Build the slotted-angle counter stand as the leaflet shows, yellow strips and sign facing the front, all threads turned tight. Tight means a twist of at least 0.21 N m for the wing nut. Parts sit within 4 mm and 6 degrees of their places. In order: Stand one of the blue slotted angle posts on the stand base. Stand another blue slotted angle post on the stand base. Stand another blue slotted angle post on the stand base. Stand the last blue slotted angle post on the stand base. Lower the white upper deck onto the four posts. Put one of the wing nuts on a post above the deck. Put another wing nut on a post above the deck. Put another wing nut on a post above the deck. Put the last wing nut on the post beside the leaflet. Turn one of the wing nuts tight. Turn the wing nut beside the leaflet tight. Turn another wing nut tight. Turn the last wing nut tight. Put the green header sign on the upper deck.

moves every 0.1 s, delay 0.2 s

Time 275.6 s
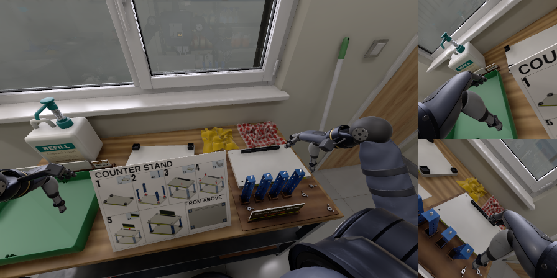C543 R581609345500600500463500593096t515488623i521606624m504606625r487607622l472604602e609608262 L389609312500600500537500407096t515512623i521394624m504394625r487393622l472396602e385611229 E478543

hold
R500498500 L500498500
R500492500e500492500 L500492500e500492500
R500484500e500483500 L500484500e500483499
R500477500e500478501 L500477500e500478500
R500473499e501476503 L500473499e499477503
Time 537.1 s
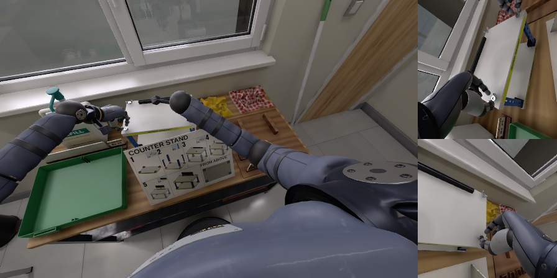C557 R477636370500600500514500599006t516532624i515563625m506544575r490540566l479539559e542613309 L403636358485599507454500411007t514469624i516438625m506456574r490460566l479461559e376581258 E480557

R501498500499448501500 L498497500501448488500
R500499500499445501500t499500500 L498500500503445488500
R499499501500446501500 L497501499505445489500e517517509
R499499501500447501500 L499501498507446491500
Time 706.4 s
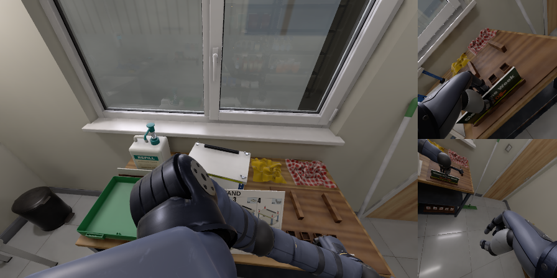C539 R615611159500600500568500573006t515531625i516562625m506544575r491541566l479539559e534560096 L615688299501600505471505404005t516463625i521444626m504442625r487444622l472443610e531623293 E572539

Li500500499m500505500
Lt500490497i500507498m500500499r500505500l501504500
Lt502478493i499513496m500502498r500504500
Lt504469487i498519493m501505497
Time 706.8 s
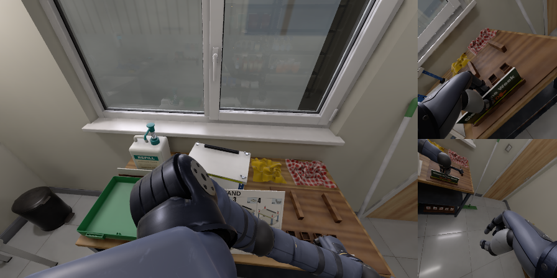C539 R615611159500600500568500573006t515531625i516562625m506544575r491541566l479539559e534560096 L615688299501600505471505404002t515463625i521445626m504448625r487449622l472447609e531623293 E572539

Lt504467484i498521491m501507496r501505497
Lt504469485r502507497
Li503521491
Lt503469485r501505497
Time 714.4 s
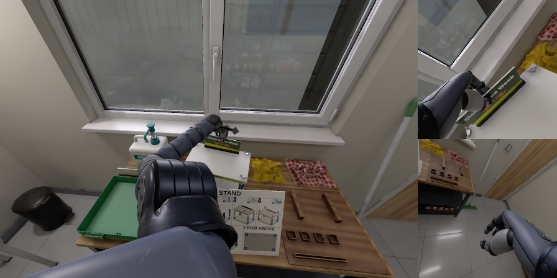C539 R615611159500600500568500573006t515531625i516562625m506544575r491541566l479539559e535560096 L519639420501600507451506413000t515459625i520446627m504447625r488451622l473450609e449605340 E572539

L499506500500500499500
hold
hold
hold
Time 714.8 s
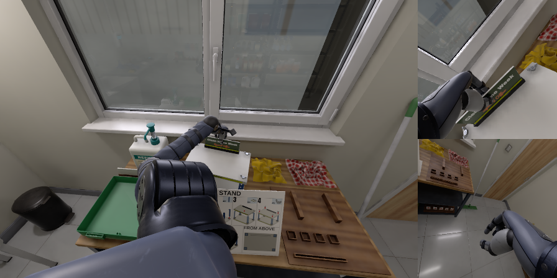C539 R615611159500600500568500573006t515531625i516562625m506544575r491541566l479539559e534560096 L518642420503600507451507413000t515459625i520446627m504447625r488451622l473450609e449606339 E572539

hold
Lt498485494i500511496m500502499r500503498
Lt501500500i500501500m500501500r500501500
Lt500502500i500498500m500498500r500498500l500498500
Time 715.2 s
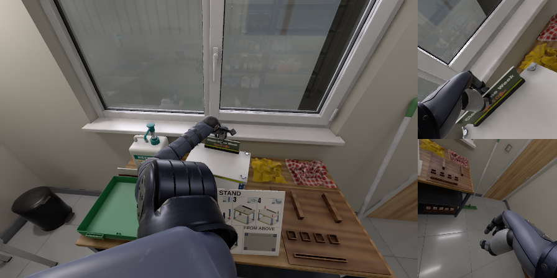C539 R615611159500600500568500573006t515531625i516562625m506544575r491541566l479539559e534560096 L518642420503600507451507413000t515459625i520446627m504447625r488451622l473450609e449606339 E572539

Lt500502500i499497500m500497500r500497500l500497500
Lt500503500i499496500m500495500r500495500l500495500
Lt500507499i500491499m500492500r501492500l500488500
L500500500t500513500i501487499m500486501r500482501l500482500
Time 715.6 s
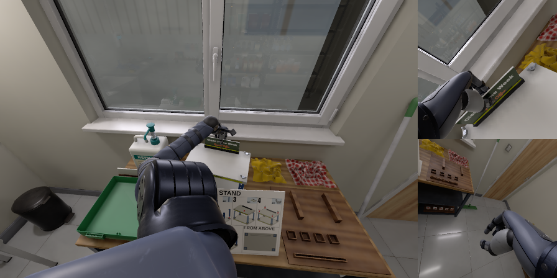C539 R615611159500600500568500573006t515531625i516562625m506544575r491541566l479539559e534560096 L518642420503600507451507413004t516463625i520442627m504444625r488448622l473448609e449606339 E572539

Li501490499m500490501r500485500
Lt499507500i501495500r499491500
Lr500497499l500497500
Li500501500m500499500
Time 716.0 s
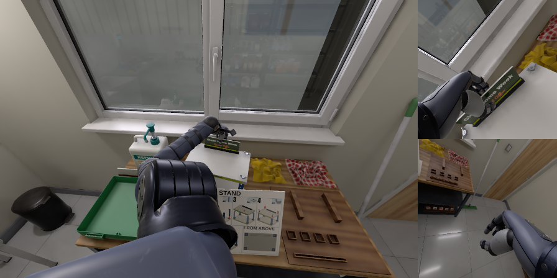C539 R615611159500600500568500573006t515531625i516562625m506544575r491541566l479539559e534560096 L518642420503600507451507413027t516474625i520431626m504433626r488433622l473431610e449606339 E572539

hold
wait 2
L500497500
L500493500
L499485498
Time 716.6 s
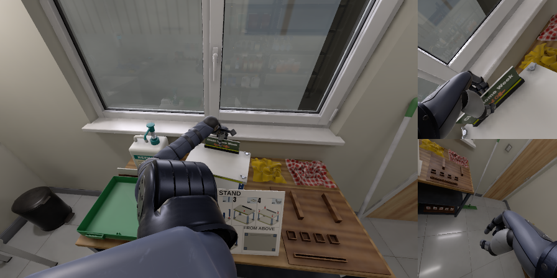C539 R615611159500600500568500573006t515531625i516562625m506544575r491541566l479539559e534560096 L518642420503600507451507413028t515475624i521432626m504431626r488431621l473430610e449606339 E572539

L497477495
L493471487
L488468477
L484468466
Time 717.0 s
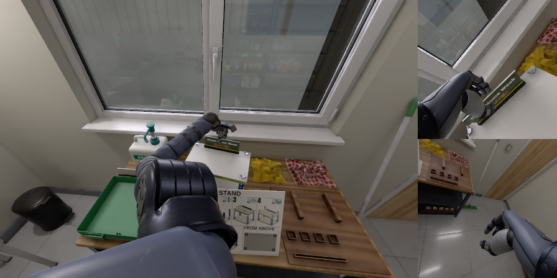C539 R615611159500600500568500573006t515531625i516562625m506544575r491541566l479539559e534560096 L517634418503600507451507413028t515475624i521432626m504431626r488431621l473430610e448605339 E572539

L480471458
L478474456
L479478459
L484483468e485500483
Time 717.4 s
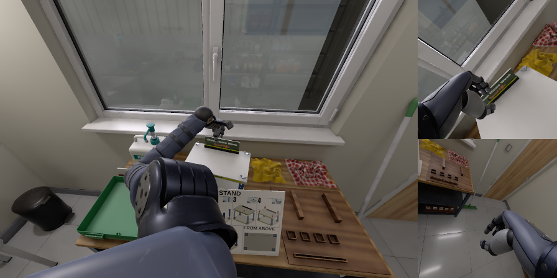C539 R615611159500600500568500573006t515531625i516562625m506544575r491541566l479539559e534560096 L508620401503600507451508413028t515475624i521432626m504431626r488431621l473430610e438606330 E572539

L490489479
L495494489
L498498496
hold
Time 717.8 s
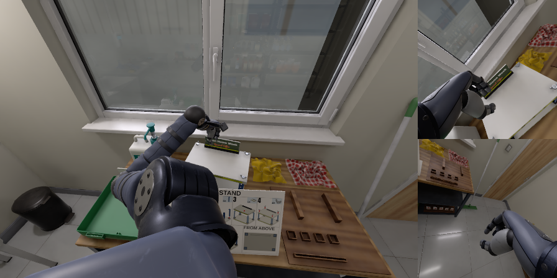C539 R615611159500600500568500573006t515531625i516562625m506544575r491541566l479539559e534560096 L503614391503600507451508413028t515475624i521432626m504431626r488431621l473430610e433606324 E572539

hold
hold
hold
hold
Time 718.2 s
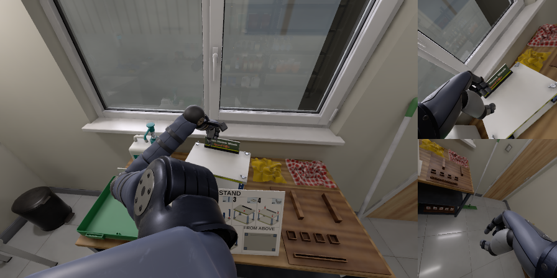C539 R615611159500600500568500573006t515531625i516562625m506544575r491541566l479539559e534560096 L503614391503600507451507413028t515475624i521432626m504431626r488431621l473430610e433606324 E572539

hold
hold
hold
hold
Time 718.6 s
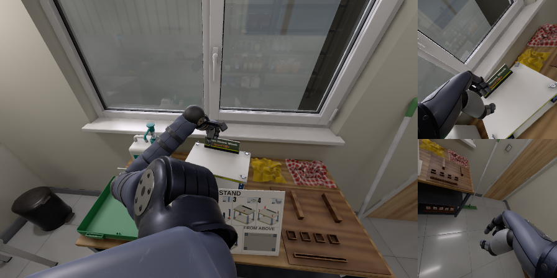C539 R615611159500600500568500573006t515531625i516562625m506544575r491541566l479539559e534560096 L503614391503600507451507413028t515475624i521432626m504431626r488431621l473430610e433606324 E572539

done
